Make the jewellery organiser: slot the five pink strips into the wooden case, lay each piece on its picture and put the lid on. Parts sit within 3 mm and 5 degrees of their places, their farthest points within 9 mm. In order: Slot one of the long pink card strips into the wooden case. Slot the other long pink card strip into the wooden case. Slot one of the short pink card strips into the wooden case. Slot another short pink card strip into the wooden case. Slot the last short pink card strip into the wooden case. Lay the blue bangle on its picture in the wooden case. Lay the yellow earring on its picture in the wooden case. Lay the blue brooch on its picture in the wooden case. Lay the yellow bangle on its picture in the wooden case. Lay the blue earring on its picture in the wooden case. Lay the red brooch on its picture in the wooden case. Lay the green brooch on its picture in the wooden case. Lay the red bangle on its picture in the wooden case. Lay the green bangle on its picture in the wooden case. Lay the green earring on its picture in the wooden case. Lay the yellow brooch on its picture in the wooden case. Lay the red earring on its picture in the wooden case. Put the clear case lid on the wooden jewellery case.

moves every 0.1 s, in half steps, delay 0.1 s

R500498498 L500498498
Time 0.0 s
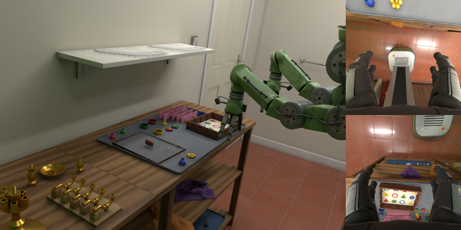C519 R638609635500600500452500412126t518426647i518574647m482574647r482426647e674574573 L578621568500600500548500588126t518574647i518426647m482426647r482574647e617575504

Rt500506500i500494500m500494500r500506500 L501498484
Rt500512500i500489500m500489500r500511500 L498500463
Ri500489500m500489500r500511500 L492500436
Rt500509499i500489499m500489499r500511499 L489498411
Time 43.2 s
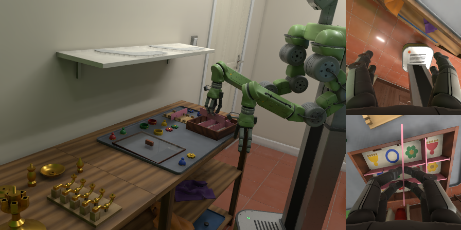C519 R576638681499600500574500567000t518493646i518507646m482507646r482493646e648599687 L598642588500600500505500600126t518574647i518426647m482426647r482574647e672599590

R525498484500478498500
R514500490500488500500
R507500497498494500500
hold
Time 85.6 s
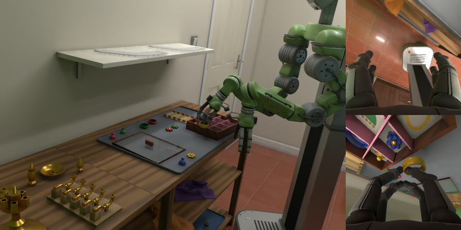C519 R559638649448586506516516403000t518494647i518508647m482505646r482494645e652620677 L598642588500600500505500600126t518574647i518426647m482426647r482574647e672599590

R564500505507496497500
R538500504
R518500501
hold
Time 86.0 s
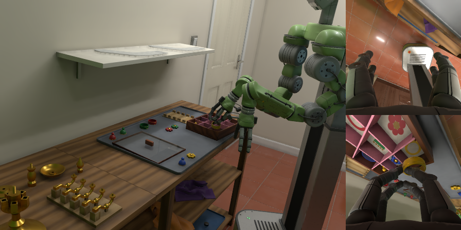C519 R573638650449586508519520404000t518494647i518508647m482505646r482494645e662621681 L598642588500600500505500600126t518574647i518426647m482426647r482574647e672599590

hold
hold
R502520502
R502538502502500500500
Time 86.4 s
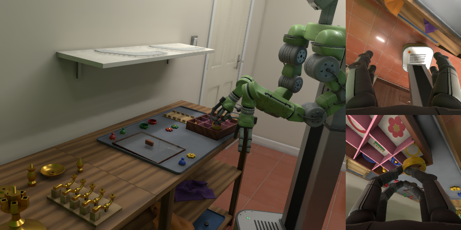C519 R573638650449586508519521404000t518494647i518508647m482505646r482494645e662621681 L598642588500600500505500600126t518574647i518426647m482426647r482574647e672599590

R503546505
R502538502
R502526502
R502514500t500509496i500487494m500489495r500511495
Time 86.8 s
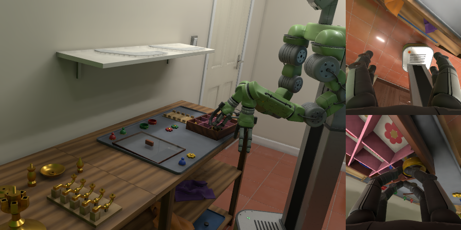C519 R573646651450586509519522404000t518494647i518508647m482505646r482494645e665623683 L598642588500600500505500600126t518574647i518426647m482426647r482574647e672599590

R502506500t500503498i500495498m500496498r500504498
R502504500t500499500i500501500m500501500r500499500
Rt500499500i500501500m500501500r500499500
Rt500498500i500502500m500502500r500498500
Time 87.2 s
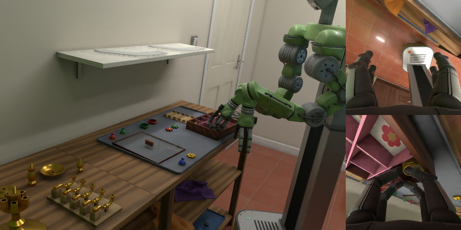C519 R573649651449586509519522404000t518492647i518508647m482506646r482493646e665624683 L598642588500600500505500600126t518574647i518426647m482426647r482574647e672599590

Rt500498500i500502500m500502500r500498500
Rt500494500i500505500m500505500r500495500
Rt500496499i500504499m500505500r500496500
Rt500497500m500505501
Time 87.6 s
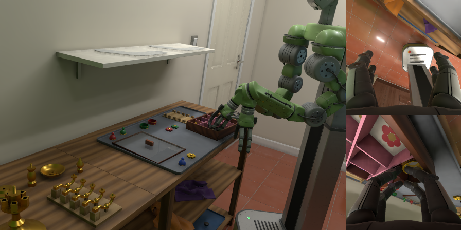C519 R573649651449586509519521404006t518489647i518511647m482508646r482490646e665624683 L598642588500600500505500600126t518574647i518426647m482426647r482574647e672599590

Rr500498501
R504496501i500503501
R504482501
R502466498i500503501m500501500
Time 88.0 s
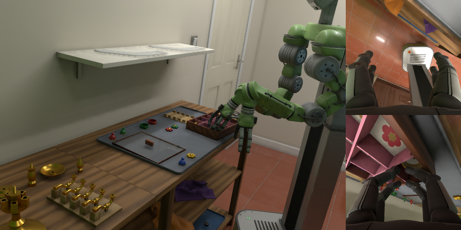C519 R573649651449586509519521404009t518487647i518512646m482512647r482487647e665624683 L598642588500600500505500600126t518574647i518426647m482426647r482574647e672599590

R500460498i500501501
R502464500
R502472502i500499500
R502480502
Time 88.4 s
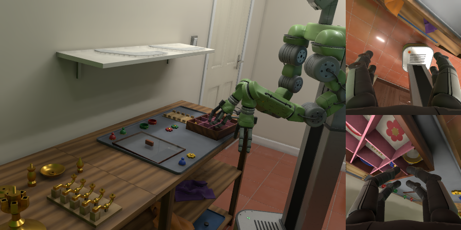C519 R573642651449586509519521404012t518487647i518515647m482513647r482486647e663622682 L598642588500600500505500600126t518574647i518426647m482426647r482574647e672599590

R502490500
R502494500
hold
hold
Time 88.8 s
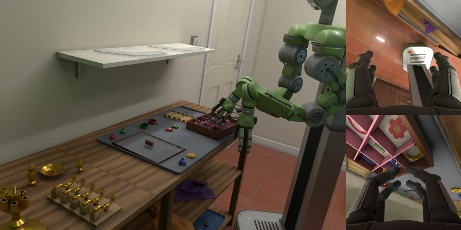C519 R573639651449586509519521404011t518487647i518514647m482513647r482486647e662622681 L598642588500600500505500600126t518574647i518426647m482426647r482574647e672599590

R502500500
B502504500
B505511500
B509519500
B513527500
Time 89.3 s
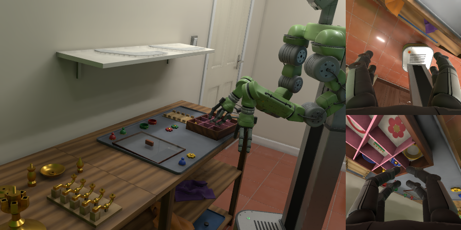C519 R573639650449586509519521404011t518487647i518514647m482513647r482486647e662622680 L597641587500600500505500600126t518574647i518426647m482426647r482574647e671599588

B517534500
B520541500
B522548500
B525553500
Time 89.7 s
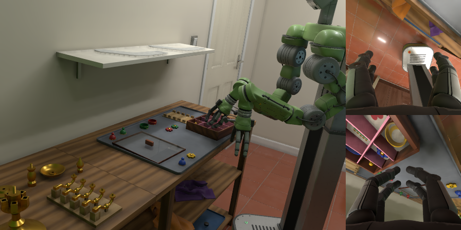C519 R565639637449586509519521404011t518487647i518514647m482513647r482486647e654622667 L590642574500600500505500600126t518574647i518426647m482426647r482574647e664599576

B527558500
B529561500
B531564500
B532566500
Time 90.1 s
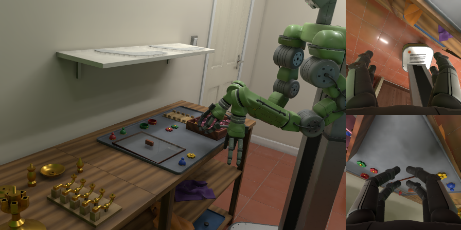C519 R553639614449586509519521404011t518487647i518514647m482513647r482486647e643622644 L578642552500600500505500600126t518574647i518426647m482426647r482574647e652599553

B532568500
B532568500
B532567500
B531565500
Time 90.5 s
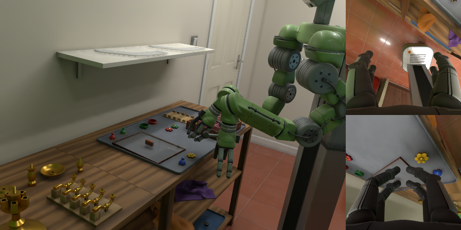C519 R539639587449586509519521404011t518487647i518514647m482513647r482486647e628622617 L563642525500600500505500600126t518574647i518426647m482426647r482574647e638599526

B529562500
B528558500
B526553500
B523548500
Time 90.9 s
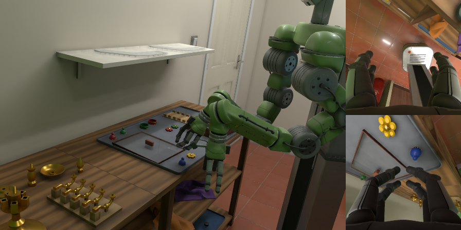C519 R525639562449586509519522404011t518487647i518514647m482513647r482486647e614622592 L550642499500600500505500600126t518574647i518426647m482426647r482574647e624599501

B519542500
B517535500
B513528500
B510520500
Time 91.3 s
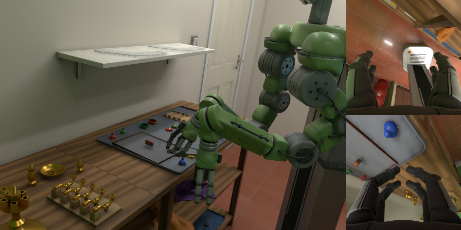C519 R516639544449586509519522404011t518487647i518514647m482513647r482486647e605622575 L540642482500600500505500600126t518574647i518426647m482426647r482574647e615599484

B506512500
hold
hold
hold
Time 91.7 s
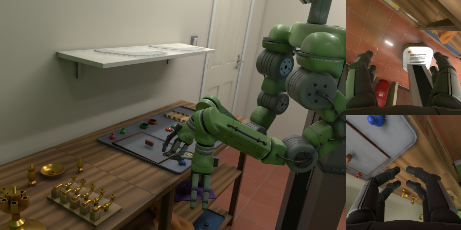C519 R512639539449586509519522404011t518487647i518514647m482513647r482486647e602622570 L537642476500600500505500600126t518574647i518426647m482426647r482574647e612599478

hold
hold
hold
hold
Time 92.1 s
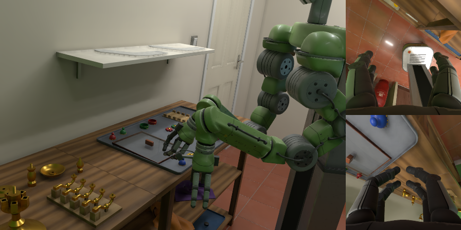C519 R513639540449586509519521404011t518487647i518514647m482513647r482486647e602622570 L537642477500600500505500600126t518574647i518426647m482426647r482574647e612599478

hold
hold
R507498507498508502500m500501500
R512500514496516501500t500494500i500506500m500506500r500494500
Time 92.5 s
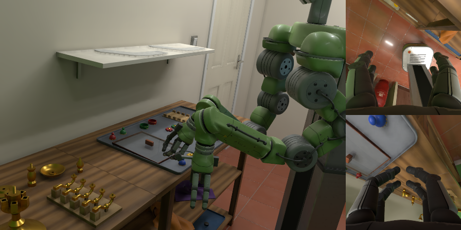C519 R513639539449586509519521404011t518487647i518514647m482513647r482486647e602622570 L537642477500600500505500600126t518574647i518426647m482426647r482574647e612599478

R516502523494526501500t500492500i500507500m500508500r500493500
R519502530491534503500
R521502532491538503500
R521502532491540503500m500501500
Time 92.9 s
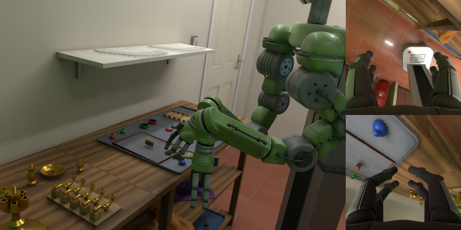C519 R515640543450586514502517402024t518480647i518519647m482520647r482481647e604622571 L537642477500600500505500600126t518574647i518426647m482426647r482574647e612599478

R521502532493540505500
R523504532493540505500
R523506532493540505500
R521504534493540505500
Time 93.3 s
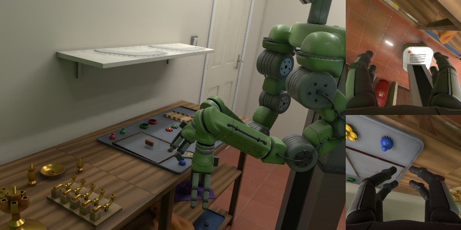C519 R519640550453585523474511404026t518479647i518521647m482521647r482479647e607623572 L537642477500600500505500600126t518574647i518426647m482426647r482574647e612599478

R521504534493540507500
R523504532493540507500
R521506530495538507500
R519504530497534508500
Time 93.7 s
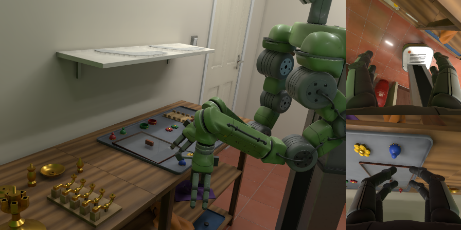C519 R524641557457585531448504415026t518479647i518521647m482521647r482479647e609623574 L537642477500600500505500600126t518574647i518426647m482426647r482574647e612599478

R514502523497526506500
R512500516497518504500
R507500507500510502500
hold
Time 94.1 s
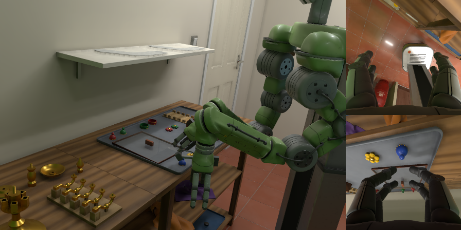C519 R527642562460584537432500426026t518479647i518521647m482521647r482479647e611623575 L537642477500600500505500600126t518574647i518426647m482426647r482574647e612599478

hold
hold
R500516500
R500534500
